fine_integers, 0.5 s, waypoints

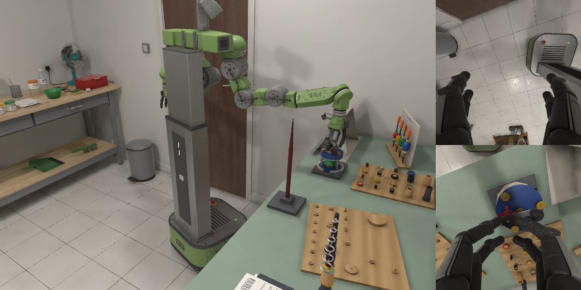R 292 -698 163, 0 0 -100, 100 3 0, 23, tips 18 -19 147, 18 20 147, -18 15 145, -18 -15 146. L 36 471 124, 0 0 -100, 0 -100 0, 126, tips 18 74 147, 18 -74 147, -18 -74 147, -18 74 147. Base. Camera -1017 -1483 820, 55 73 -41, 79 -61 -3
29197,-69804,16289,21880,22535,25,2292,1847,-1936,14682,1842,1956,14688,-1842,1496,14526,-1842,-1522,14551,3633,47111,12430,-31414,0,25,12610,1843,7400,14658,1842,-7407,14654,-1842,-7407,14654,-1842,7407,14654,0,0,0

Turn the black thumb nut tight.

30209,-69485,16240,14570,27842,44,1388,1854,-1334,14682,1842,1356,14688,-1842,1321,14648,-1842,-1285,14655,3632,47105,12437,-31419,-1,29,12610,1843,7402,14657,1842,-7410,14653,-1842,-7410,14653,-1842,7410,14652,-11,-2,0
